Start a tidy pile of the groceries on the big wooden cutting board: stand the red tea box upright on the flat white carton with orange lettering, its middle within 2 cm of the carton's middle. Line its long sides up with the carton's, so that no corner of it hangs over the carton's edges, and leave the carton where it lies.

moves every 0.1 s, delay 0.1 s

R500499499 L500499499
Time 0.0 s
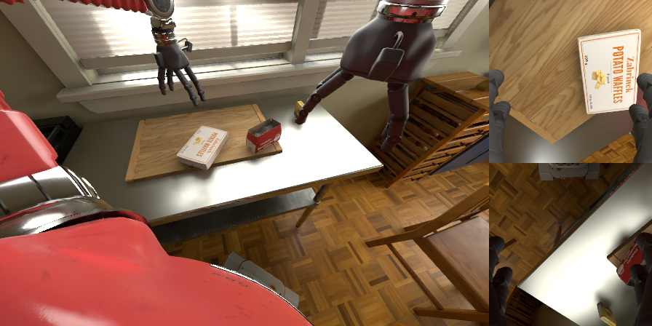C550 R542549312500600500414500551126t518426647i518574647m482574647r482426647e604503260 L444573388500600500586500449126t518574647i518426647m482426647r482574647e394500324

L505500499t500496500i500504500m500504500r500496500
L514501498501501500500t500493500i500508500m500508500r500492500
L528503496501503499500t500490500i500510500m500510500r500490500
L540504494502505498500t500490500i500510500m500510500r500490500
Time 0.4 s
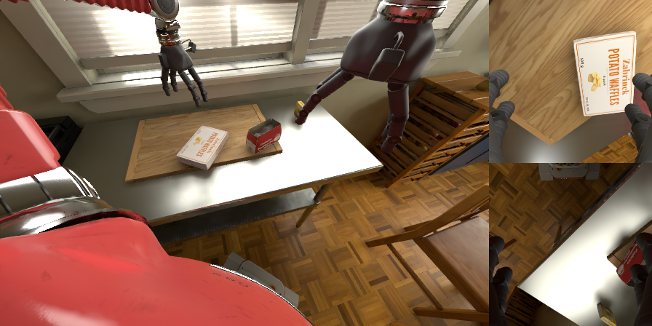C550 R542549312500600500414500551126t518426647i518574647m482574647r482426647e604503260 L450574387501600501585500448116t518566647i518434647m482434647r482566647e397498325

L548505493502506498500t500492500i500504500m500504500r500496500
L552506493503508497500t500495500i500504500m500504500r500496500
L554506493503508497500t500503501i500505501m500505501r500495501
L554506493503509497500t500494502i500520501m500520501r500480501
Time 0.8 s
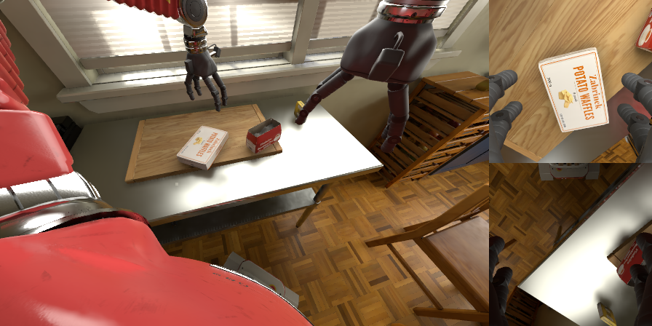C550 R542549312500600500414500551126t518426647i518574647m482574647r482426647e604503260 L471577384504600504579500439103t518560647i518441647m482441647r482559647e410495330

L553505493503509497500t500501499i500501499m500501499r500499499
L553505493504509496500t500500499i500499499m500499499r500501499e527506515
L553505493504508496500t500501499i500491499m500491499r500509499e523515517
L552506494503508496500e527515517
